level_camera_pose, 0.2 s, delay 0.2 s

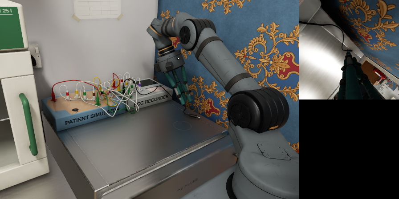R 166 379 858, 42 88 -21, 78 -24 58, 20. Camera 451, 2 41 91, 100 -5 0
R542595465542588479578476558020

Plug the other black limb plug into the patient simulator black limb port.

R546602463557578473572469561019
